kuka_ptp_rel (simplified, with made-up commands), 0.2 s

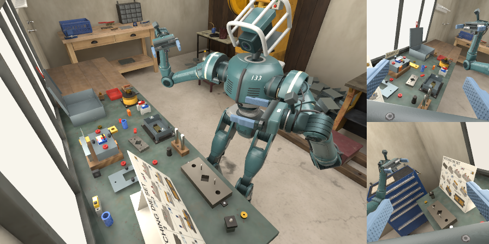R joints 34 59 40 120 -61 87 9, 321 -314 480, 60 79 -14, 77 -62 -18, 110. L joints 56 41 -12 97 -57 76 -33, 466 165 428, 11 -99 -7, -99 -11 2, 110. Torso joints 404. Base. Camera 982 382 788, -58 -54 -61, -66 75 -3

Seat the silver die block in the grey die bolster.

R: PTP_REL {A1 3.34, A2 -0.76, A3 -7.09, A4 -2.73, A5 -1.83, A6 0.74, A7 5.91}
L: PTP_REL {A1 0.30, A2 -0.03, A3 -0.09, A4 -0.10, A5 -0.01, A6 0.03, A7 0.17}
SET_torso({t1 -1.5})
